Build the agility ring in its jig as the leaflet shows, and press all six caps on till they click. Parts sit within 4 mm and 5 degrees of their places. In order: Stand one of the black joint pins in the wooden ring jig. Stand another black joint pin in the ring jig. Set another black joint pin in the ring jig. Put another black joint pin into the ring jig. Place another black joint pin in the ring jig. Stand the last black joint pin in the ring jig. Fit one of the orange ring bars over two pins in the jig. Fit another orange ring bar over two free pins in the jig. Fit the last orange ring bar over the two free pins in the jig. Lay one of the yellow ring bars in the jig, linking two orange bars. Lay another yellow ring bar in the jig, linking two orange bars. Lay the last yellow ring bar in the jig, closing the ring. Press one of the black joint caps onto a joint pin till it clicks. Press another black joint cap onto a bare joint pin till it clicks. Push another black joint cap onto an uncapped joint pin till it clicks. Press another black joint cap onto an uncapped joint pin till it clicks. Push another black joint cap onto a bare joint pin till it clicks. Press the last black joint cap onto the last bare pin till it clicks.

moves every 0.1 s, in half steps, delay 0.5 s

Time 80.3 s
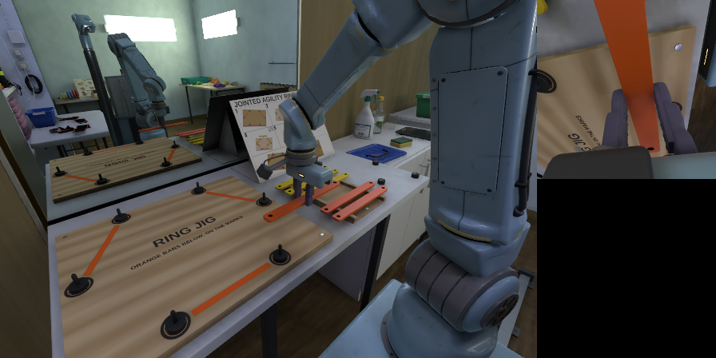C527 R512579378500600500564500423024e548482322

R436504416500500500500e469510454
R437504419e467514454
R437506417
R439508418
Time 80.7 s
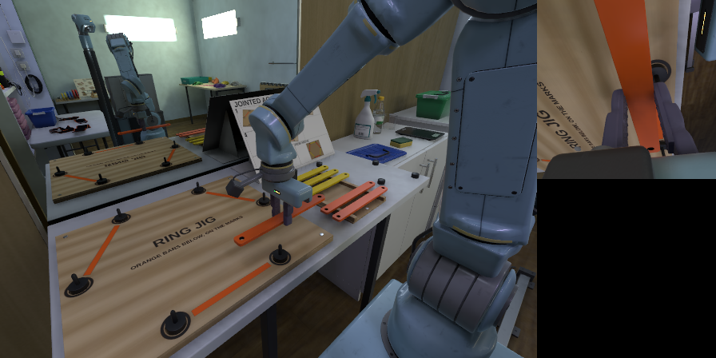C527 R496579357500600500564500423024e549482315

R438512420
R438514420
R444516426
R452516439500500500500
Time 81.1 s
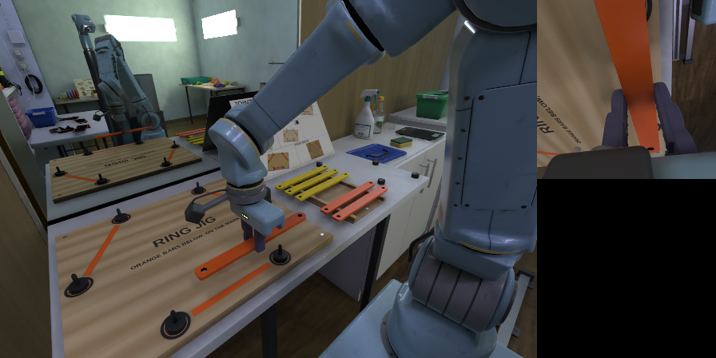C527 R482580339500600500564500423024e542484304

R463512454
R476508470
R488504486
hold
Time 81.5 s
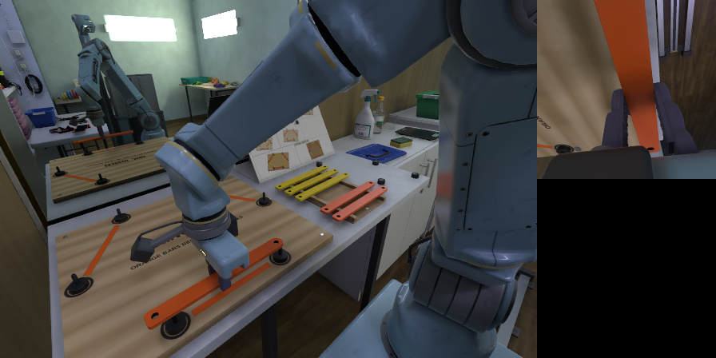C527 R471582323500600500564500423024e536488295

hold
R508500517
R518502534
R527502548
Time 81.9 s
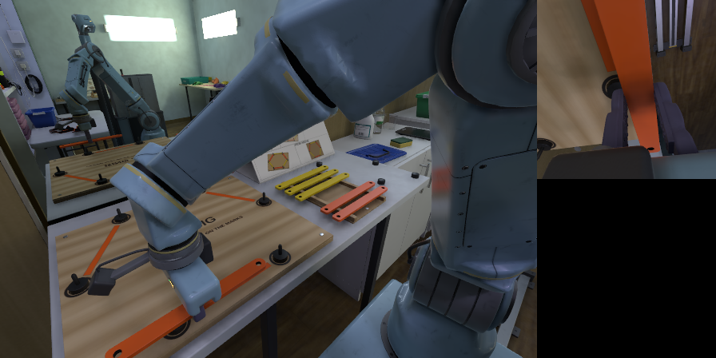C527 R464585314500600500564500423024e530493288

R533502555499500502500
R531502554
R528502547
R520502535
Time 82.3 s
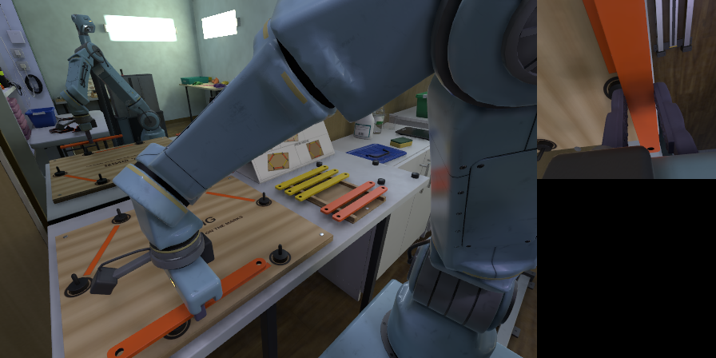C527 R465585316500600500564500423024e530493289

R513502525
R507508514
R503514503
R500520500
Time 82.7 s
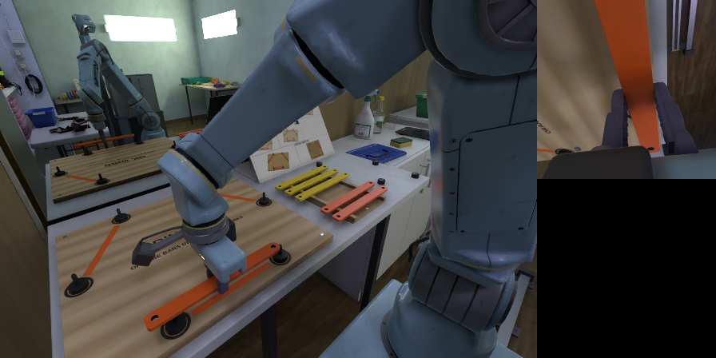C527 R472586329499600500564500423024e533489297

R500522500
R498528499
R500528500
R500518500
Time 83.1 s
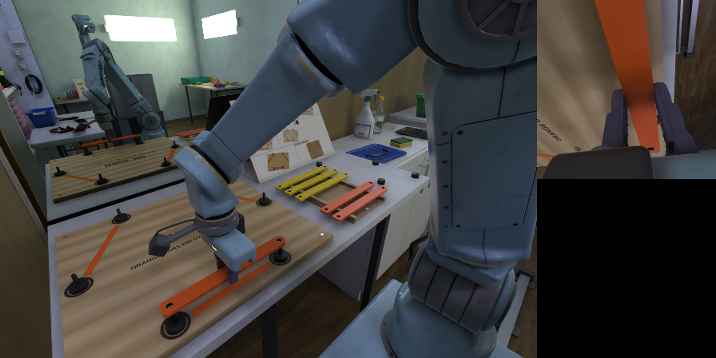C527 R474587332499600500564500423024e532489298

R501506498
hold
R500500500
R500500500500500500510
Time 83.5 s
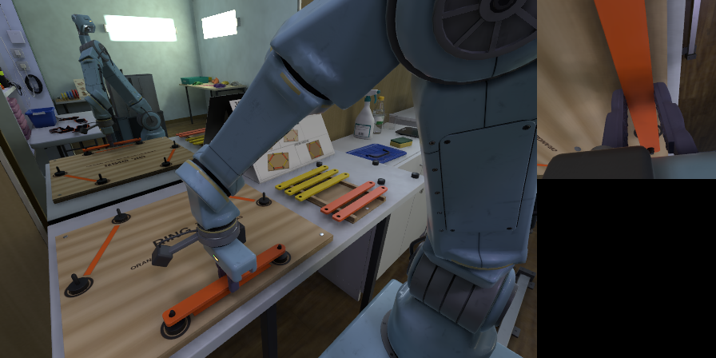C527 R474593332499600500564500423024e528491297

R500500500500500500508
hold
hold
hold
R499496502
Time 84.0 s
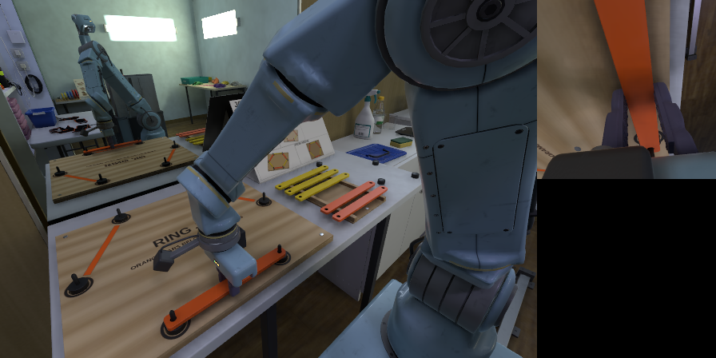C527 R474594332499600500564500423024e527491297

R498488504
R498478504
R499468502e518492499
R511468511
R527476529
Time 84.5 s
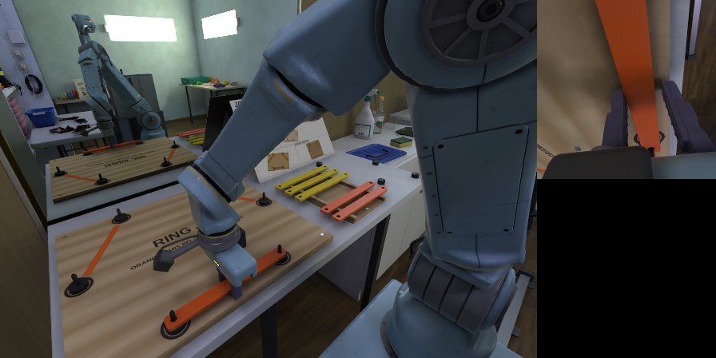C527 R474594332499600500564500423033e527491297

R545482552
R560482564
R569484573
R570488575
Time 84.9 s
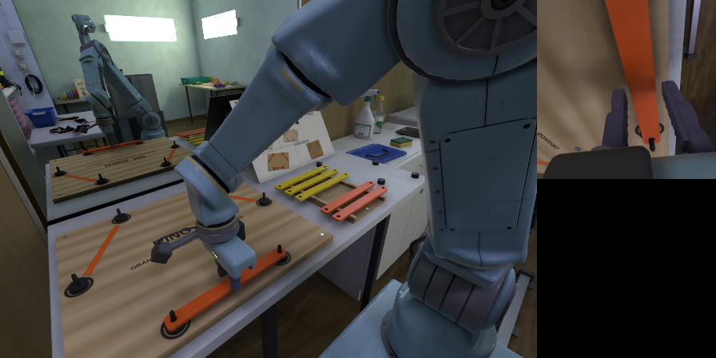C527 R474588333499600500564500423033e532489298

R568490576
R568492575
R570496575
R569500577
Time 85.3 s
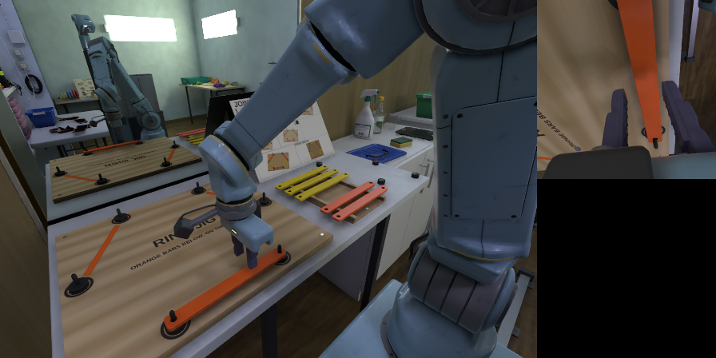C527 R483584343499600500564500423033e538486304

R568502575
R570502575
R569504577
R567508574
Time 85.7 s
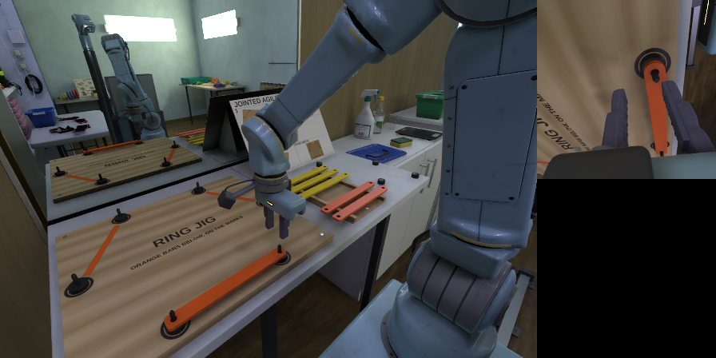C527 R500582361499600500564500423033e549482317

R565512573e450514525
R565516573e428522531
R561520571e432524543
R556520563e456520553
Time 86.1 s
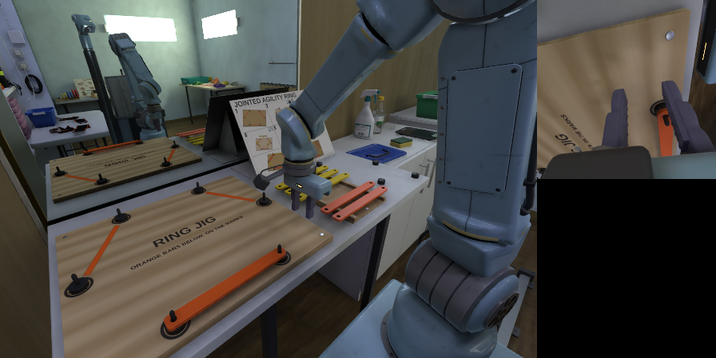C527 R516582378500600500564500423033e549482323

R546516550e482514549
R531512535502500501500e497508538
R517508520e500504522
R508504508e498502510
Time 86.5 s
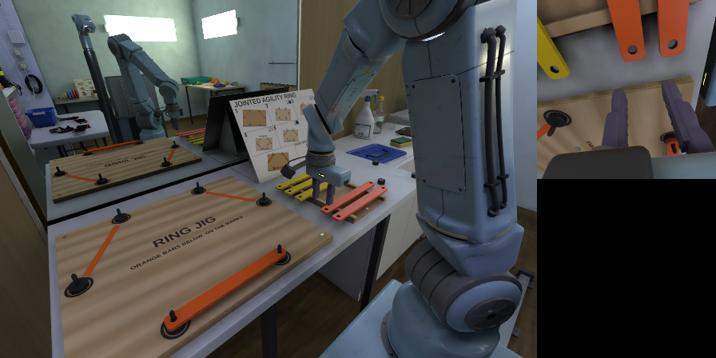C527 R530585394500600500564499423033e537486331

Re499500502
hold
R500500500
R512502498
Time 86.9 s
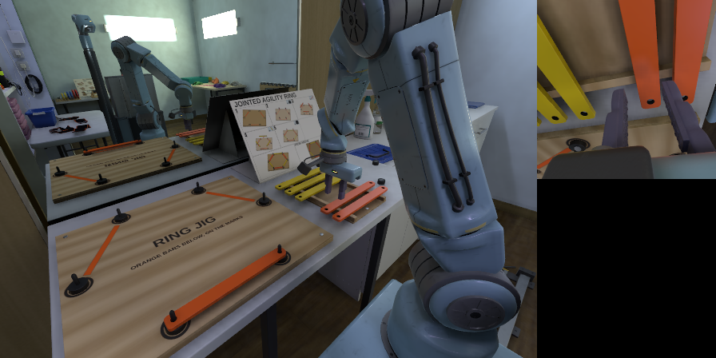C527 R539588403500600500564500423033e534488338

R534504497
R554506495
R566508493
R561508493
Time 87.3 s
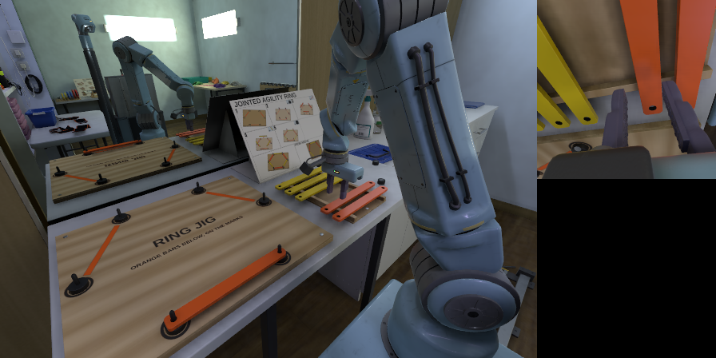C527 R540589404500600500564500423033e534488340

R548506494
R529510497
R513518499
R503522499
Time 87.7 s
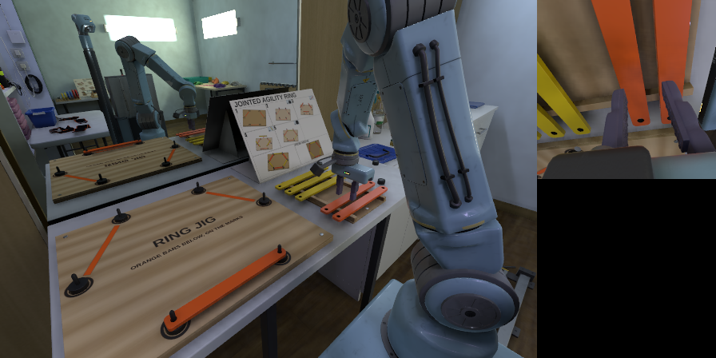C527 R550590403500600500564500423033e539486341

R501522498
R501516498
hold
hold
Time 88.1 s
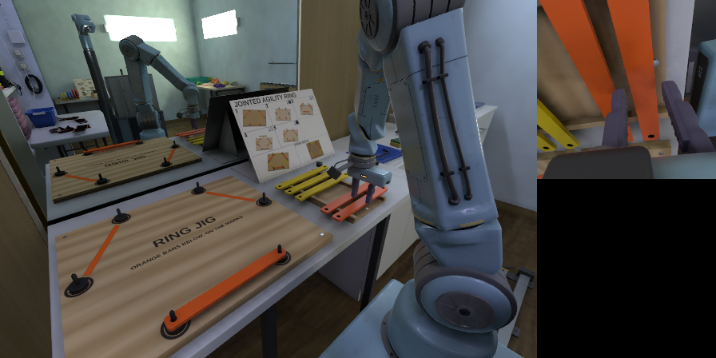C527 R557592403500600500564500423033e541486343

R500500500500500500467
hold
R501500498
hold
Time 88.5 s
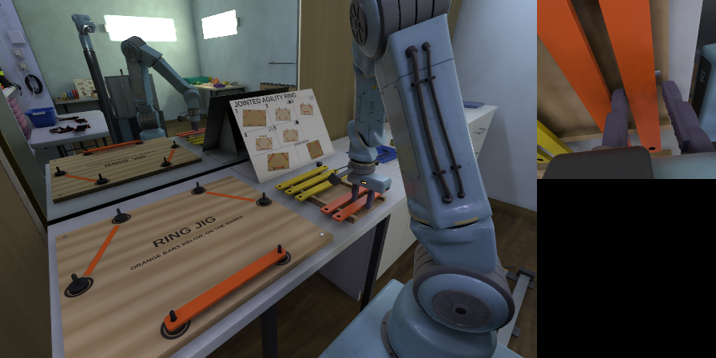C527 R558596402500600500564500423033e540488347

hold
hold
hold
hold
R500492500
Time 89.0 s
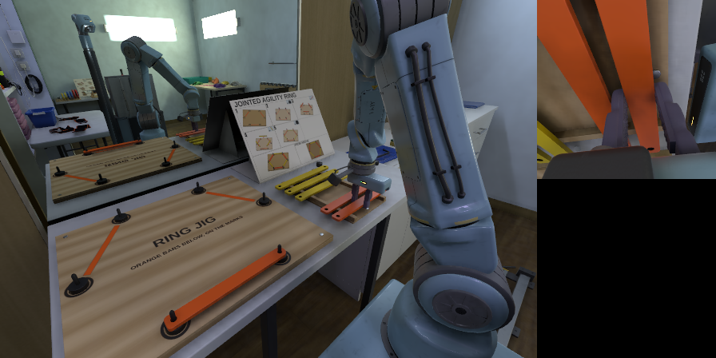C527 R558596402500600500564500423025e540487347

R500484500
R500470500
R499462502500498500500
R482464501500490500500
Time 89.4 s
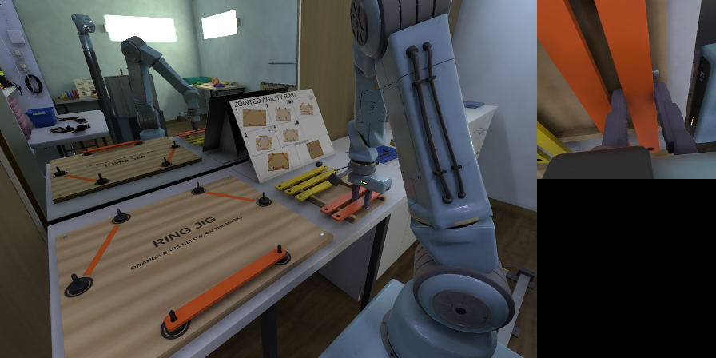C527 R558596402500600500564500423024e540487347

R464470504500480500500
R449472507500470500500
R444472509500464500500
R447478508500464500500
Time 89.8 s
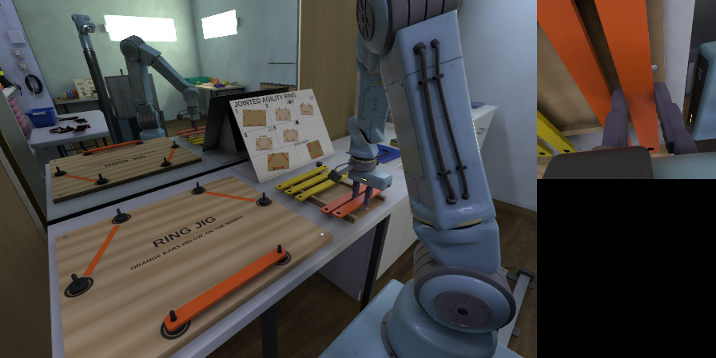C527 R558593402500600500564500423024e542486344

R452482506500464500500
R456486505500462500500
R460490507499462502500
R462492508501462503500
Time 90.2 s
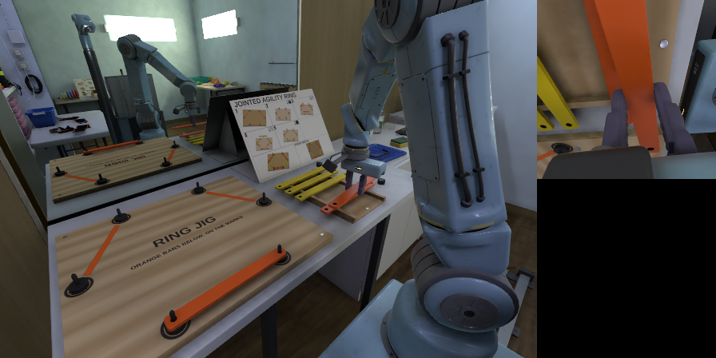C527 R549584403500600500577500436024e545484337

R461494505502462501500
R464496504500464500500
R465498505500464500500
R465498507500464500500
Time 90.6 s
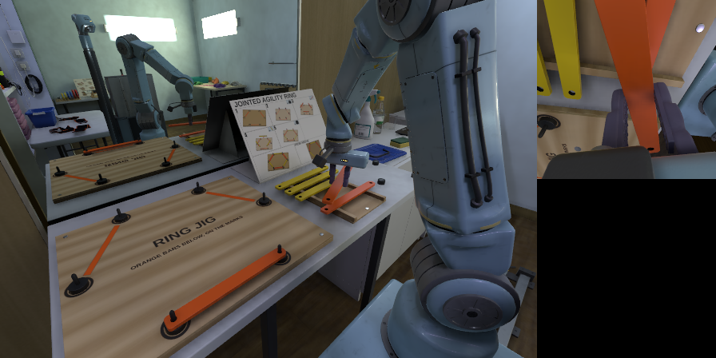C527 R540581404501600500590499456024e545484337

R464498504500464500500
R464500504502464501500
R464500504502462501500
R463500506500462500500
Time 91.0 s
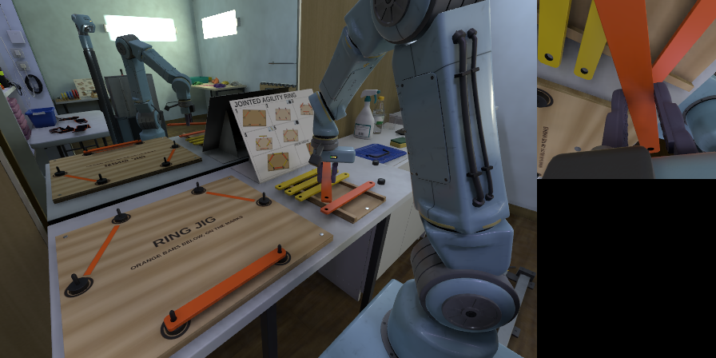C527 R530580406500600500599500487024e543485338

R463500506500464500500
R463500506500464500500
R463502506500464500500
R459504504500464500500e478510506
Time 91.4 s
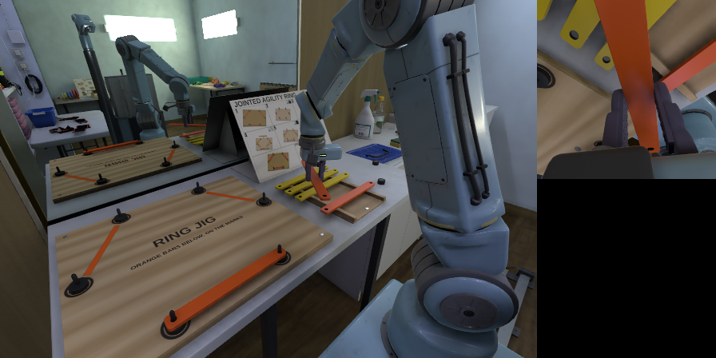C527 R523580407500600500599500511024e541485339

R457504504501464503500e477510508
R454506507501462503500
R456508507500462500500
R456508505500464500500
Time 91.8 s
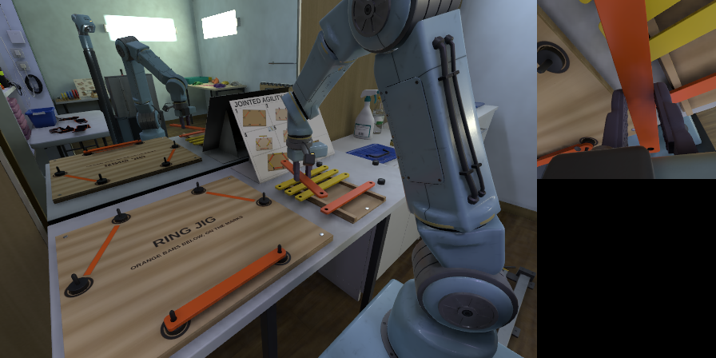C527 R514580408501600500591500542024e537487341

R458508506502464501500
R460508507502464501500
R458510506500464500500
R461508505500466500500
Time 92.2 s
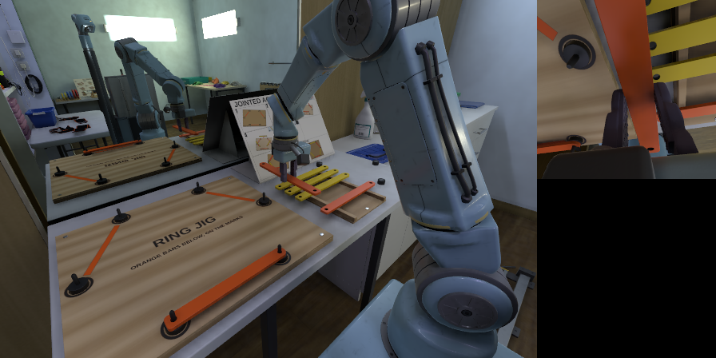C527 R505581409500600500575500566024e531490344

R464508504500472500500
R472506504500478500500
R481506503500486500500
R490502502
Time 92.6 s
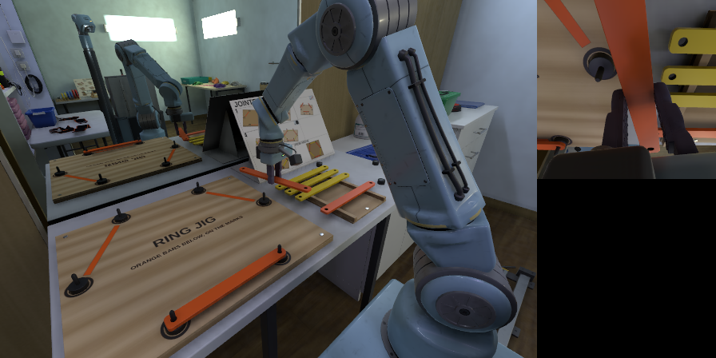C527 R495583410500600500554500584024e527492347

R497500501502498501500
hold
hold
R481500499
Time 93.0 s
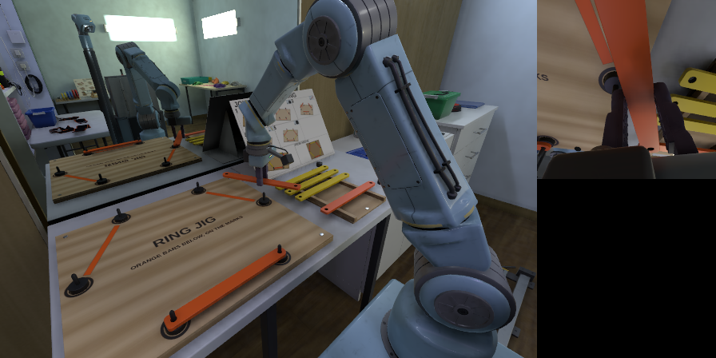C527 R488585411500600500536500593024e524495349

R461500499498500499500
R444504500
R436504501
R435504499500498500500
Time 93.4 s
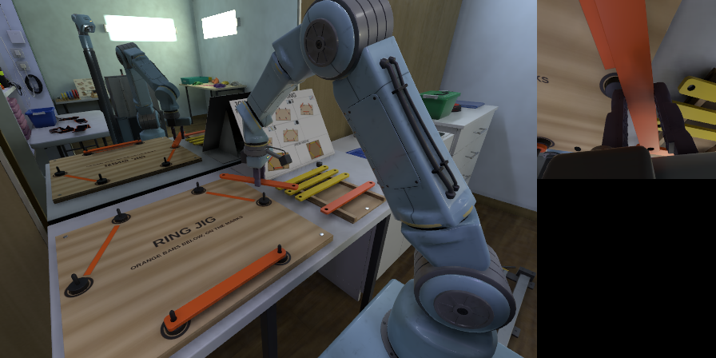C527 R488585412500600501535499594024e524495349

R444502498
R459502500
R471502501
R485508500
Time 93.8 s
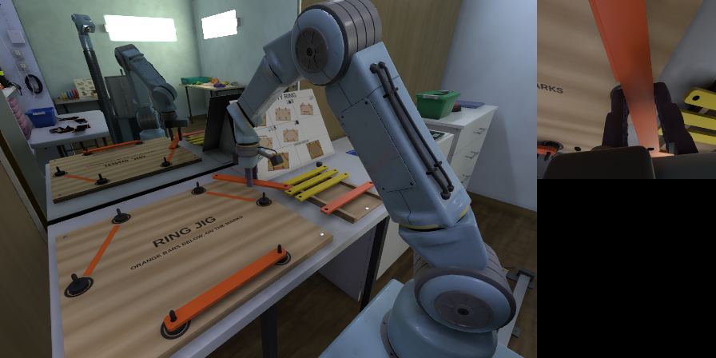C527 R480585412501600500535500594024e520497350

R496514500
R500520500
R500524500e487510499
R500528500
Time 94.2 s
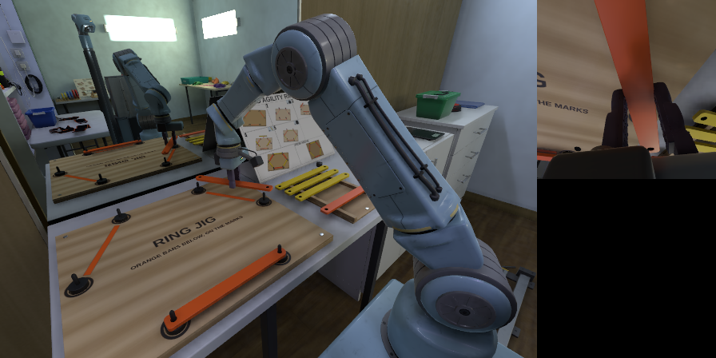C527 R468586411501600500534500594024e513503352

R500530500
R502520501
hold
hold
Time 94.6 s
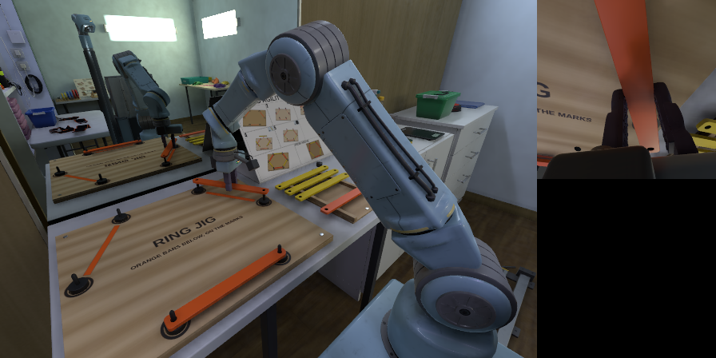C527 R466590411501600500534500594024e511504352

hold
R500500500500500500510
R500500500500500500508
hold
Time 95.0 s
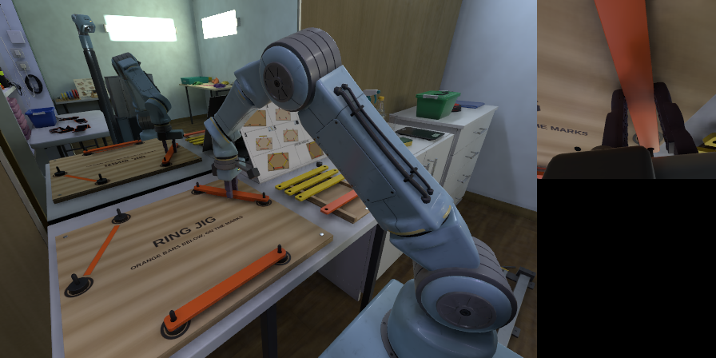C527 R466595411501600500534500594024e509506352

hold
R500496500
R499488497
R499478497
R499468497
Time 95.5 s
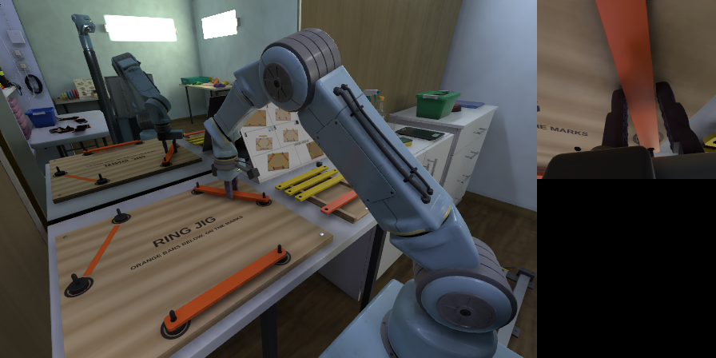C527 R466595411501600500534500594033e509506352

R514468497500498500500
R540474497500494500500
R568480498500490500500
R588480496499484502500
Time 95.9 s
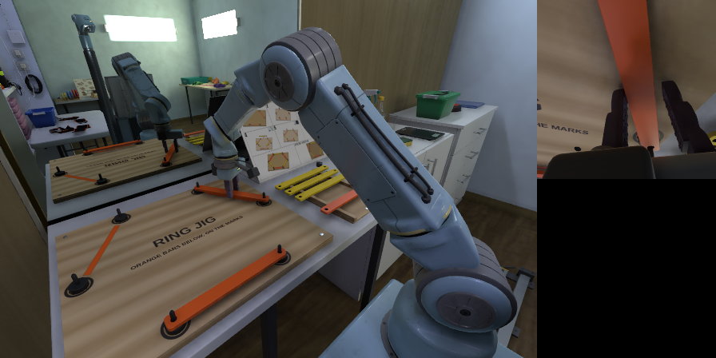C527 R466593411501600500534500594033e510505352

R600482495501478503500
R606486495500472500500
R606490495500470500500
R606494495500468500500
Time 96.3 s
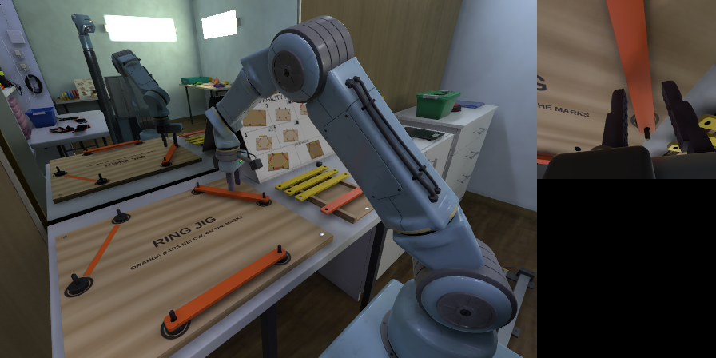C527 R472587411501600500531500595033e517499350

R606496495500468500500
R606496495500468500500
R604498494501468498500
R604500494501468498500
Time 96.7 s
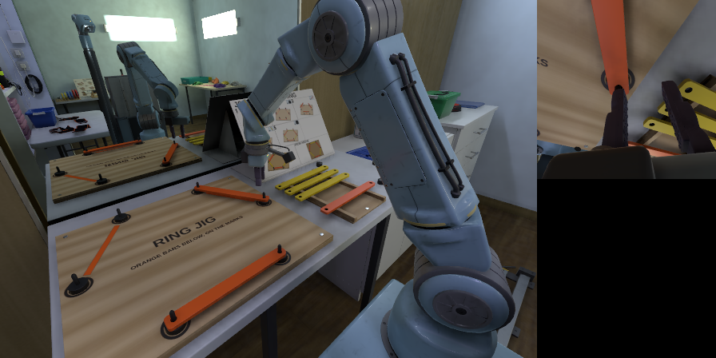C527 R494583410500600500514500599033e533490348

R604502496500468500500
R608504496500468500500
R606506495500470500500
R604508496500470500500
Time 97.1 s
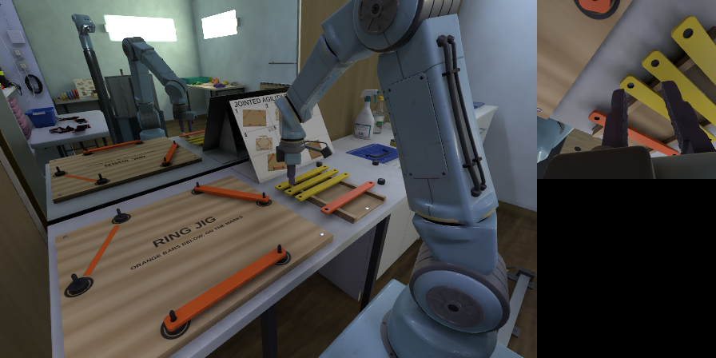C527 R514582409499600500493500600033e543486346

R606510497500468500500
R606514497500470500500
R597516496501474498500
R588518496501478498500
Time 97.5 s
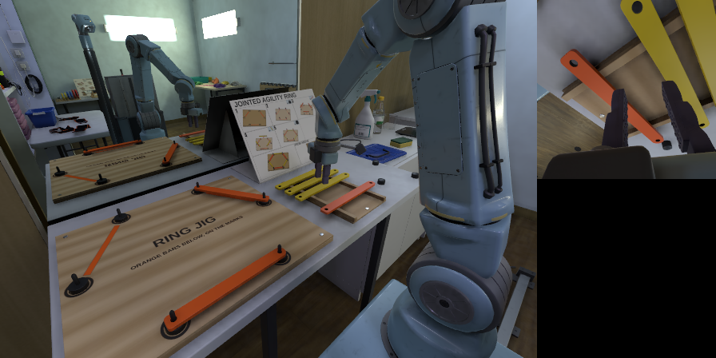C527 R541583408500600500466500594033e557483342

R571516497500482500500
R548512499500488500500
R529508499500494500500
hold
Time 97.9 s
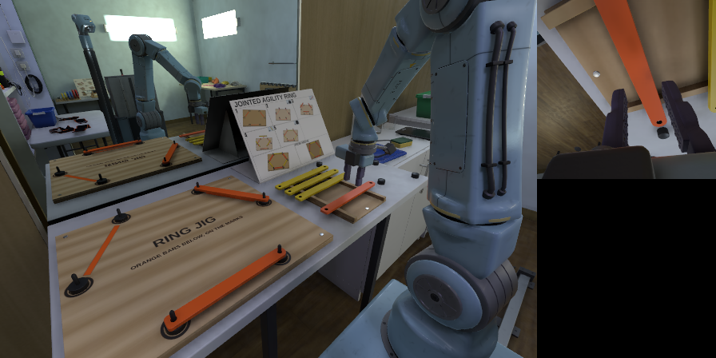C527 R561585407499600500448500585033e562482343

hold
hold
R500500500
R497500501
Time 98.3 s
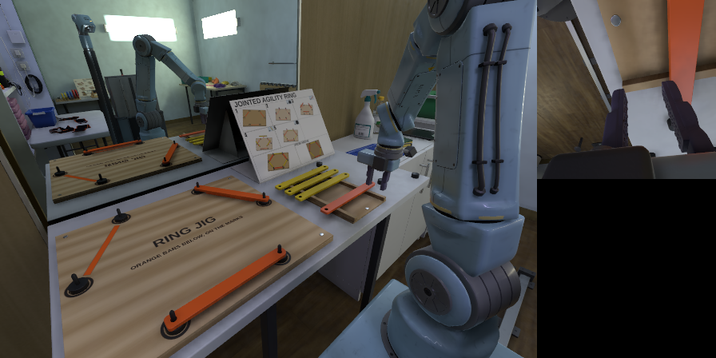C527 R577588406500600500436500577033e565483346

R482504507
R463508515
R451512518
R448512519501498498500
R455510518e473508517
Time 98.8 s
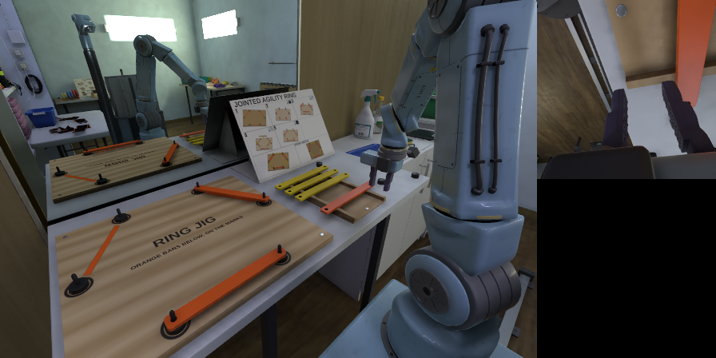C527 R578589406500600500436500577033e565483346

R467508512500500500500
R484512506
R497520503
R499524502
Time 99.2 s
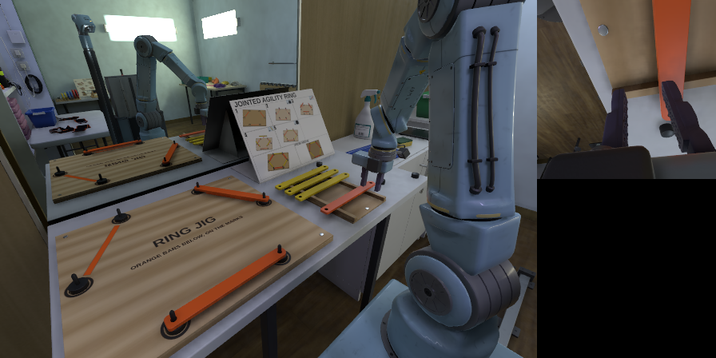C527 R570591409500600500436500577033e561484349

R497520501
R497512501
hold
hold
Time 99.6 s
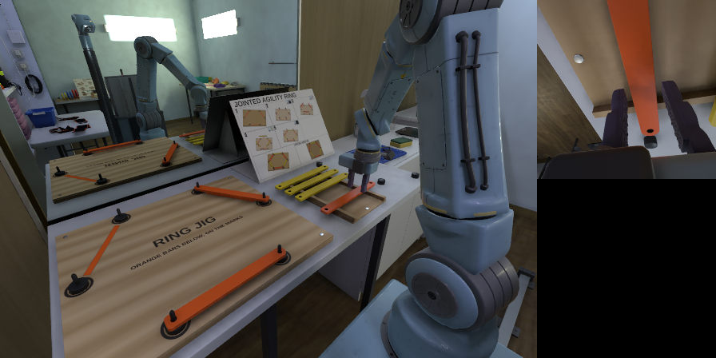C527 R564593412500600500436500577033e558486353

R500500500500500500467
hold
R499500502
hold
